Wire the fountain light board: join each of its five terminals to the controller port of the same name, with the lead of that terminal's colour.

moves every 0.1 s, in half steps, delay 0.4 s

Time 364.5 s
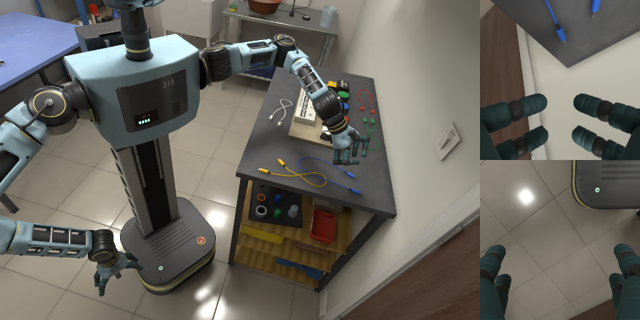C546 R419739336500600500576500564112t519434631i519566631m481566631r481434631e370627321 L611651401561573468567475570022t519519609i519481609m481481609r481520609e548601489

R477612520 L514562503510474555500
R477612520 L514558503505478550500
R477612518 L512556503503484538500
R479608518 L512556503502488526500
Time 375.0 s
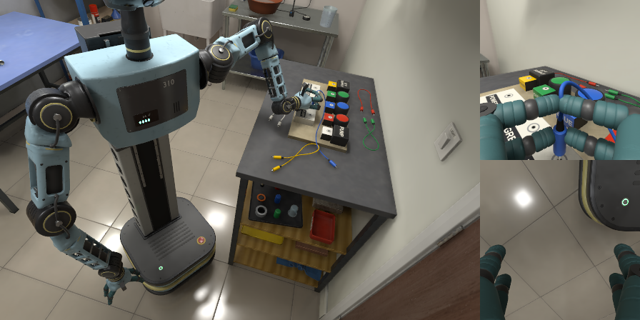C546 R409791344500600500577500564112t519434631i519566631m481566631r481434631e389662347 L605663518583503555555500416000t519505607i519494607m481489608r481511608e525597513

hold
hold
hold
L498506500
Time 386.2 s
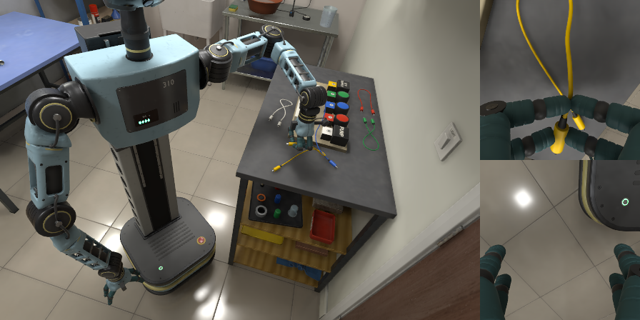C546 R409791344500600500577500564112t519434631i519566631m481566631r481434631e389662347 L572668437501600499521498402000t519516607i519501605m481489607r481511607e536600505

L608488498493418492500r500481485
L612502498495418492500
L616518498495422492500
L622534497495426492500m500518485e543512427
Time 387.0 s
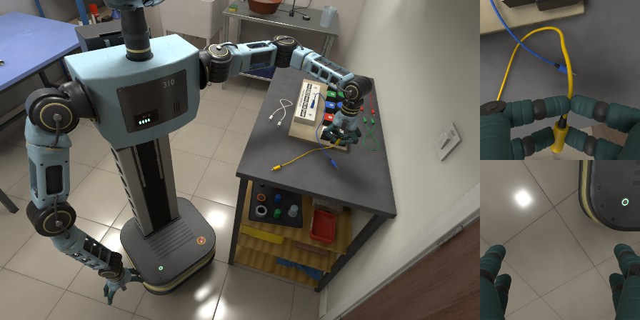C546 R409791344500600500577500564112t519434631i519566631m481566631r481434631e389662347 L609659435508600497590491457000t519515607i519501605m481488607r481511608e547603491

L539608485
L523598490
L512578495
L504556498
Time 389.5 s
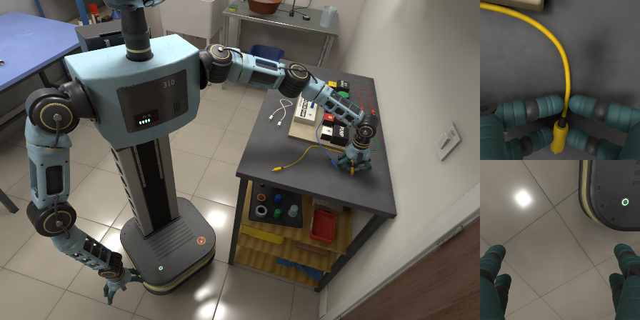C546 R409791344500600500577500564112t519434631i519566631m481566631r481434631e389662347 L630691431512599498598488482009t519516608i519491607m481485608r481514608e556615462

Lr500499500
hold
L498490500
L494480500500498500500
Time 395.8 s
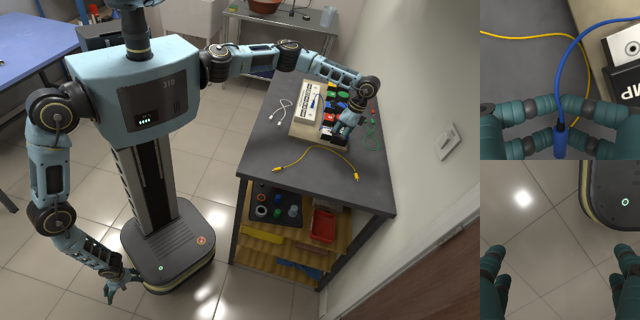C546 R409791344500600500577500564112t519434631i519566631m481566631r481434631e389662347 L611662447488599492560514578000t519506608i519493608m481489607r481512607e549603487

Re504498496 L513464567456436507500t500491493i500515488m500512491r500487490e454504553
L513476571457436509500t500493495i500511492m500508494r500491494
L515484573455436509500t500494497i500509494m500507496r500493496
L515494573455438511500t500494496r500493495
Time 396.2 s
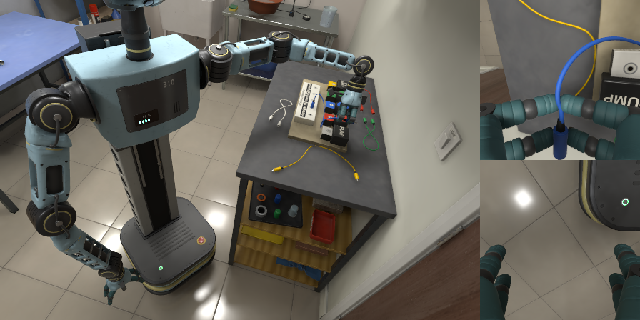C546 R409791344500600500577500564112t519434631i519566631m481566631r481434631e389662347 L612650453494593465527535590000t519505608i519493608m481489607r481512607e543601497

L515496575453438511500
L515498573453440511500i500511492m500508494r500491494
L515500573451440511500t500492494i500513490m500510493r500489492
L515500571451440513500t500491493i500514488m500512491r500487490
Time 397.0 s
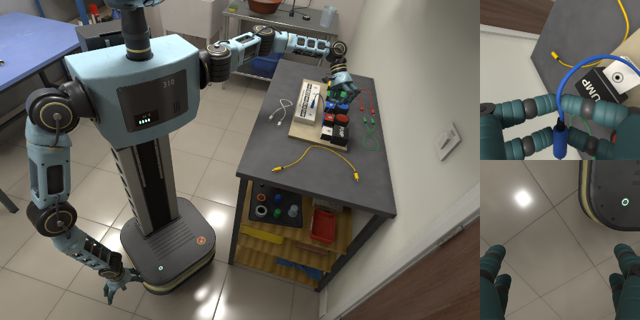C546 R409791344500600500577500564112t519434631i519566631m481566631r481434631e389662346 L619645476526565428463575554000t519506608i519493609m481488607r481512608e528603511

L515502565445448518500t500488490
L515502565445448518500
L515502565443448518500
L512502563443450518500
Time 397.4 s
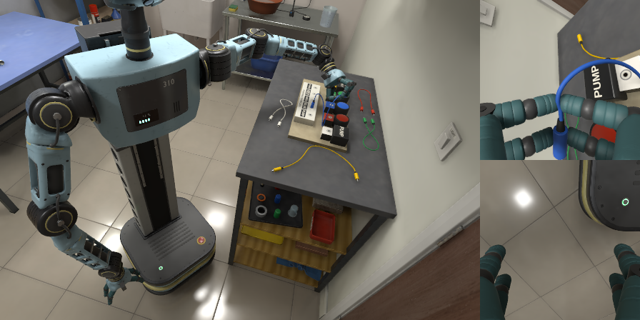C546 R409791344500600500577500564112t519434631i519566631m481566631r481434631e390662346 L622645487546546424444581515000t519505608i519493608m481489607r481512607e522608514

L512504563441452518500
L514506561441452518500
L514510561441454518500
L514514559439454518500
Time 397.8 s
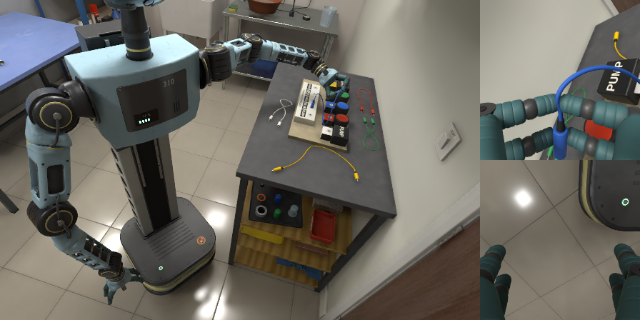C546 R409791344500600500577500564112t519434631i519566631m481566631r481434631e390662347 L625645499565527429438573471000t519505608i519493608m481489607r481512607e518614516

L512522555439454518500
L512532551437456518500
L509542543443460516500
L509554537451466513500e495550482
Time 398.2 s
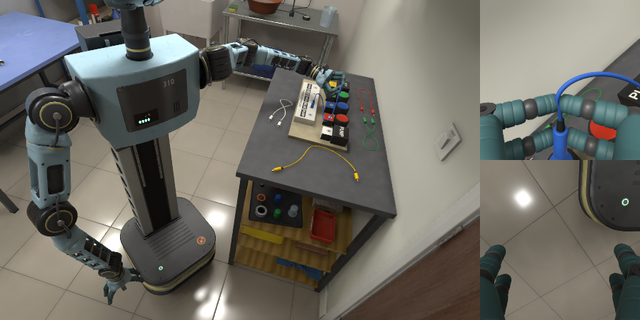C546 R409791344500600500577500564112t519434631i519566631m481566631r481434631e390662347 L628646509581513442444550433000t519505608i519493608m481489607r481512607e514619516

L506556526465476509500
L503548516
L501532508492494503500t500489491i500517485m500515488r500484487
L500516504t500492494i500513490m500511492r500488491
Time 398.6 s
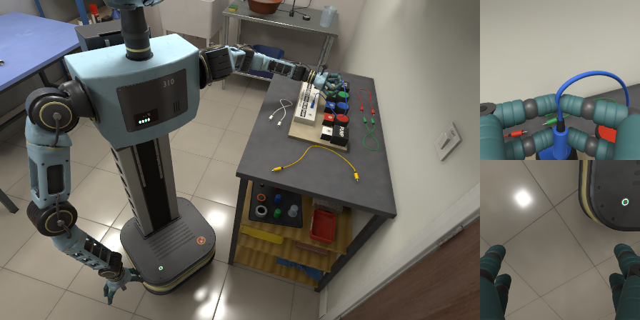C546 R409791344500600500577500564112t519434631i519566631m481566631r481434631e390662347 L631650519592505461461516409000t519505608i519493608m481489607r481512607e512625515

Lt500494497i500509494m500507496r500492495
L498500500
Lr500492495
hold
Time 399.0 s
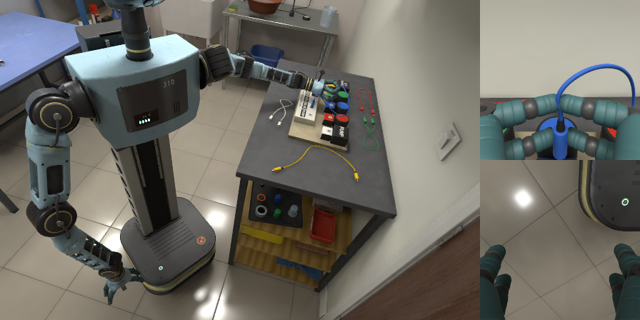C546 R409791344500600500577500564112t519434631i519566631m481566631r481434631e389662346 L632659523596503471471500404000t519505608i519493608m481489607r481512607e513631512

L498500500
L500510502498500498500i500510493
L502520502498500496500
L502522502
L502518500
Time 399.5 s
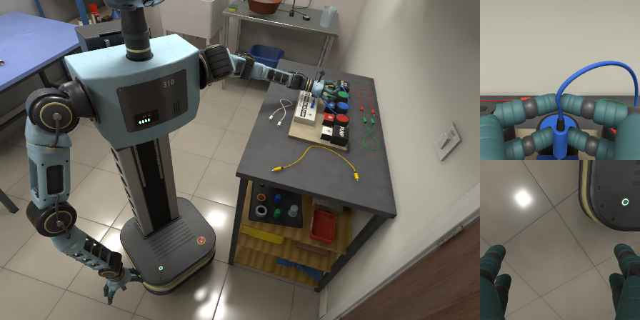C546 R409791344500600500577500564112t519434631i519566631m481566631r481434631e389662346 L632660523596503471471500404000t519505609i519493609m481488608r481512608e513631512

L500512500500500498500
L498508498
L498508498
L498506500
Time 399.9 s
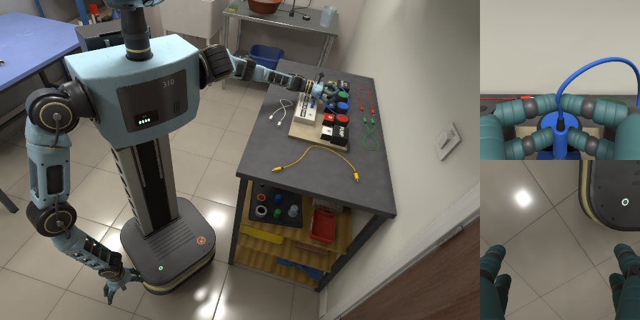C546 R409791344500600500577500564112t519434631i519566631m481566631r481434631e389662346 L633663523596501471471499404000t519505609i519493609m481488608r481512608e515633510

L498506500
hold
hold
Lt500493495i500511492m500509494r500491493
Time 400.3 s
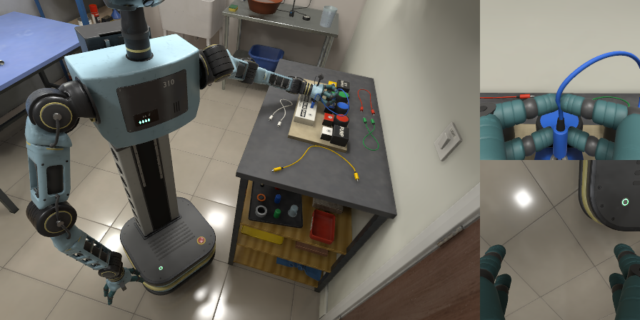C546 R409791344500600500577500564112t519434631i519566631m481566631r481434631e389662346 L633665523596500471471499404000t519505609i519493609m481488608r481512608e517634508

Lt500492494i500513490m500511492r500489492
Lt500491493i500515488m500512491r500487490
L498502500t500489491i500517485m500515488r500484487
L498508500t500488489i500518483m500516486r500483485
L498514500i500519482m500517485r500482484
L496518500
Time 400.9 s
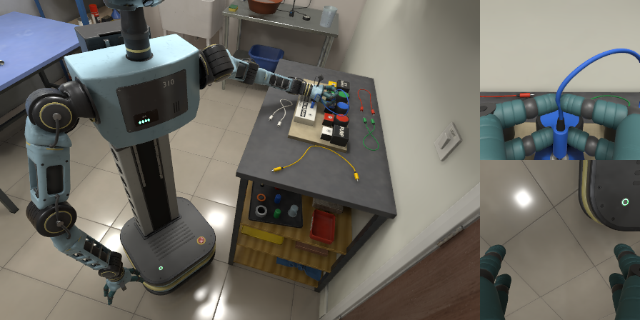C546 R409791344500600500577500564112t519434631i519566631m481566631r481434631e389662346 L633665523596501471471499404000t519505609i519493609m481489608r481512608e518635508

L496520500
L496522500
L498520500
hold
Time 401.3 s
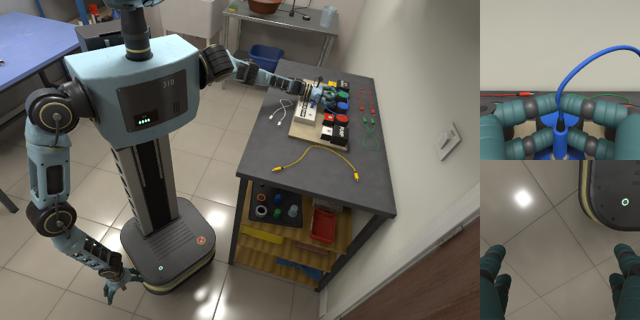C546 R409791344500600500577500564112t519434631i519566631m481566631r481434631e389662346 L633667523596500471471499404000t519505608i519494608m481489608r481512608e518635507

hold
hold
L498508500i500518483r500483485
L496500500500500500500t500494494i500512489m500512490r500488490
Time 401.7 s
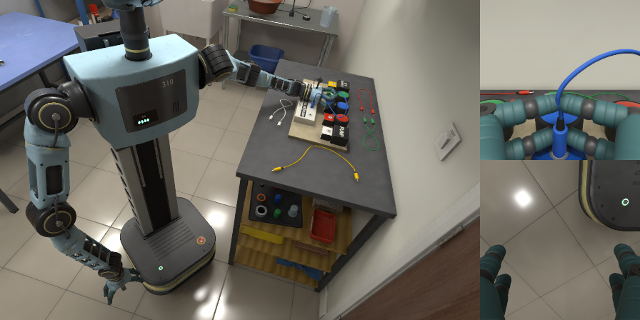C546 R409791344500600500577500564112t519434631i519566631m481566631r481434631e390662346 L633668523596500471471500404000t519505608i519494608m481489608r481511608e520636505

L496498500t500505499i500498497m500501497r500499497
Lt500513501i500488501m500493501r500507501
L486498503t500513501i500486501m500492501r500508501
L474494508t500512502i500485502m500492502r500509501
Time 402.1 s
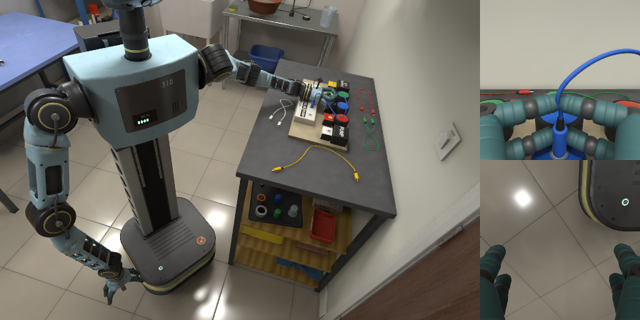C546 R409791344500600500577500564112t519434631i519566631m481566631r481434631e390662346 L633668523596501470470500404000t519505608i519494608m481489608r481511608e521636505

L459484515500500504500t500505501i500493501m500495501r500505501
L449472522503500510500i500498500m500498500r500502500
L446452528508500522500i500501500r500499500
L450430530510498529500m500501500r500499500
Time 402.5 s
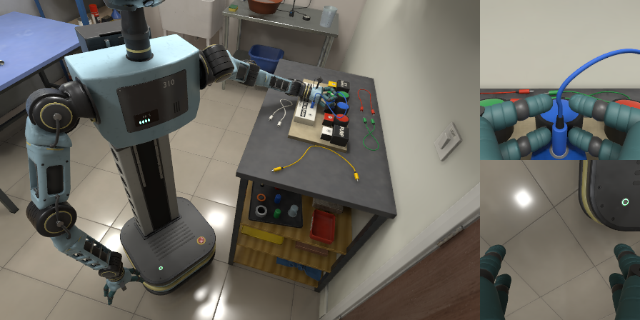C546 R409791344500600500577500564112t519434631i519566631m481566631r481434631e389662346 L632668523596501470470500404017t519517608i519484608m481483608r481517609e519636507

L461408523513492541500e444342562
Re504500500 L471398514513484549500e469300544
L482400499512474551500
L487406491509466549500
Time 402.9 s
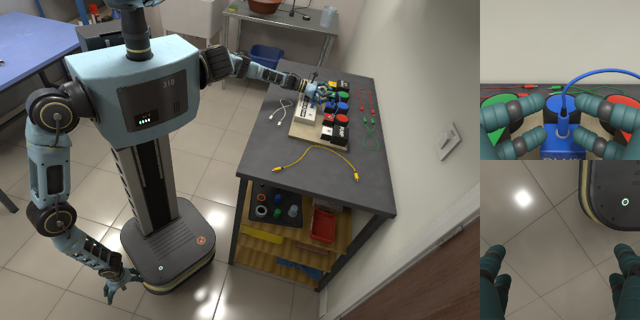C546 R409791344500600500577500564112t519434631i519566631m481566631r481434631e389662346 L625664527595509471471500404025t519520609i519479609m481480609r481520609e509631514

L491424481511462539500
L488454471520466523500
L483480461531472510500e481464493
L479492457540478503500e467516512
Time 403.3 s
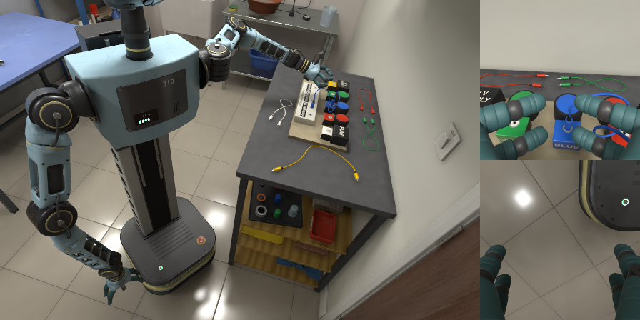C546 R409791345500600500577500564112t519434631i519566631m481566631r481434631e390662346 L620648530591536482481499402024t519520609i519480609m481480609r481520609e501602522

L475496454545478509500e475528514
L472494448550480521500e502504500
L472492444548480533500e531468482
L474490442543486541500
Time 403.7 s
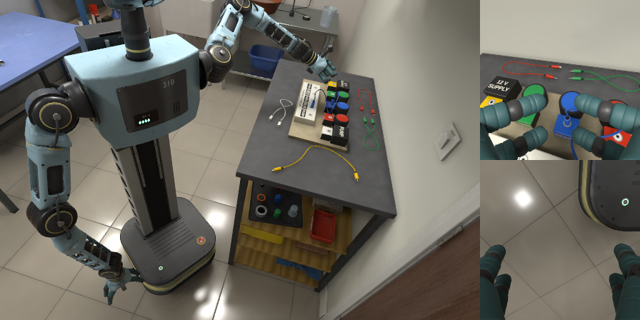C546 R409791344500600500577500564112t519434631i519566631m481566631r481434631e390662346 L618640526587549505500510400024t519520609i519480609m481480609r481520609e503579518

L476494446533492548500
L479496453524500550500
L481496457516506551500
L481494461509510549500
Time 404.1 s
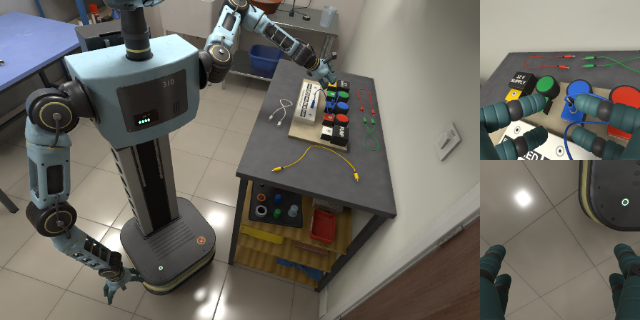C546 R409791344500600500577500564112t519434631i519566631m481566631r481434631e390662346 L614640518579554528508537407024t519520609i519480609m481480609r481520609e501580519

L484494465505514548500
L484494465501518548500
L486494467497522548500
L486494467494528551500
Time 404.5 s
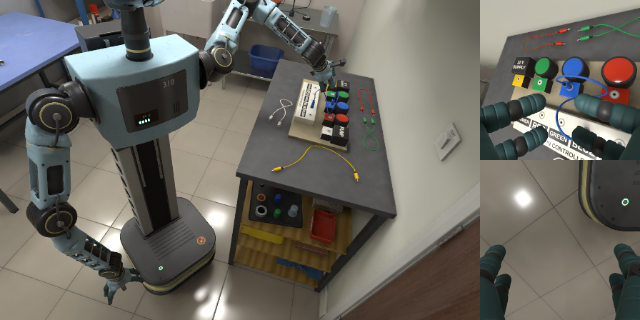C546 R409791344500600500577500564112t519434631i519566631m481566631r481434631e390662346 L610639510561570537496550414024t519520609i519480609m481480609r481520609e509571512

L484494469488532551500
L484494467484538551500
L484494467480542552500
L484494465476548552500
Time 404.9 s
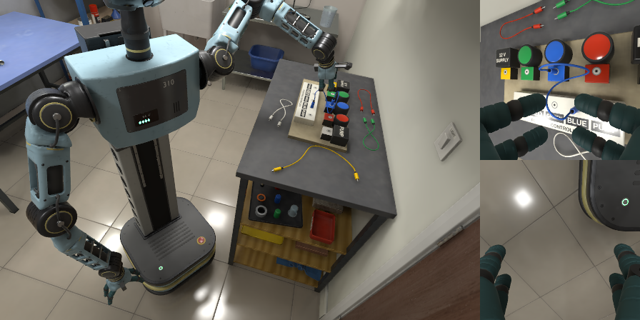C546 R409791344500600500577500564112t519434631i519566631m481566631r481434631e390662346 L608639504543584533473547416024t519520609i519480609m481480609r481520609e514569509

L483494463473548548500
L481494459475544540500
L479496457480534529500
L477496460
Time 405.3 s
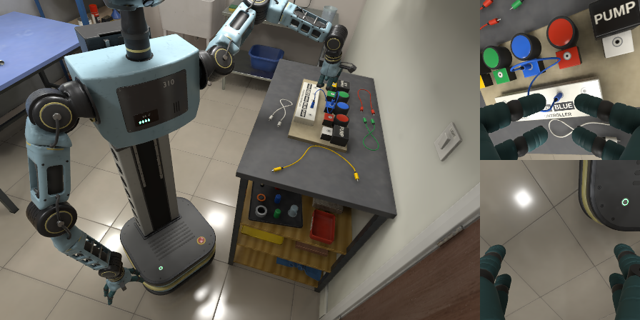C546 R409791344500600500577500564112t519434631i519566631m481566631r481434631e390662346 L605638499521596517444527421024t519520609i519480609m481480609r481520609e519573509

L480496465
hold
L491498491
hold
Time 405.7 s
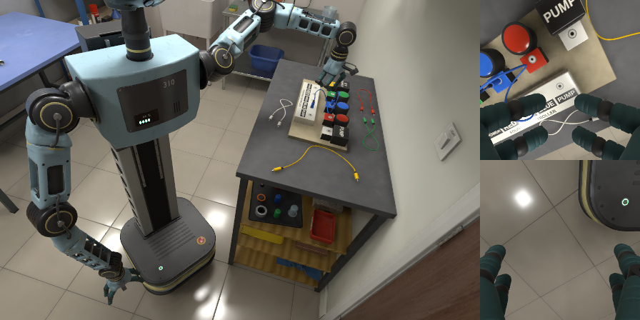C546 R409791344500600500577500564112t519434631i519566631m481566631r481434631e390662346 L602638492502600501424502435024t519520609i519480609m481480609r481520609e526578508

hold
hold
hold
B498502499
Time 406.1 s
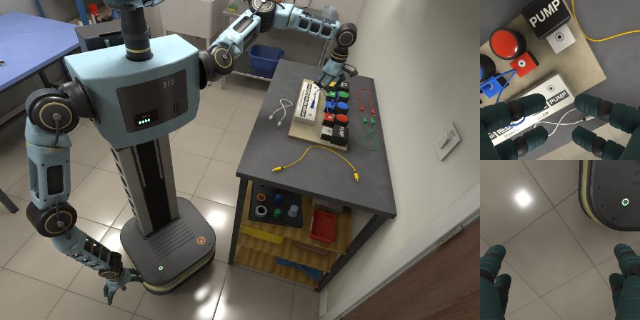C546 R409791344500600500577500564112t519434631i519566631m481566631r481434631e390662346 L600638488500600500423500437024t519520609i519480609m481480609r481520609e526579508

B493505495
B488509490
B482513486
B477518483
B472522479
B468525474
